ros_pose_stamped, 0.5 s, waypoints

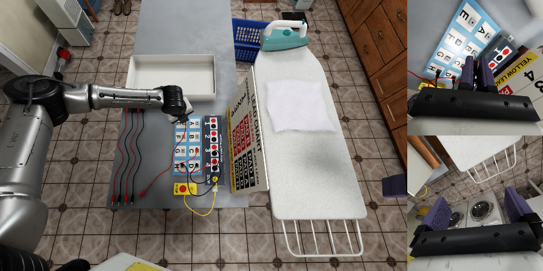R 355 -376 477, 0 0 -100, 0 -100 0, 94. L 517 201 176, 18 -3 -98, 72 -68 15, 10. Head 17 69. Camera 213 16 849, 34 11 -93, 30 -96 0
right_pose: {position: {x: 0.3553, y: -0.3757, z: 0.4769}, orientation: {x: 1.000, y: 0.000, z: 0.000, w: 0.000}}
right_gripper: {position: 0.0940}
left_pose: {position: {x: 0.5170, y: 0.2011, z: 0.1758}, orientation: {x: 0.913, y: 0.396, z: 0.079, w: 0.049}}
left_gripper: {position: 0.0104}
head: {pan: 0.301, tilt: 1.202}

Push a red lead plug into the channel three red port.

right_pose: {position: {x: 0.3552, y: -0.3755, z: 0.4768}, orientation: {x: 1.000, y: 0.001, z: 0.000, w: 0.000}}
left_pose: {position: {x: 0.4867, y: 0.0838, z: 0.1514}, orientation: {x: 0.859, y: 0.482, z: -0.135, w: 0.106}}
left_gripper: {position: 0.0005}
head: {pan: 0.303, tilt: 1.201}
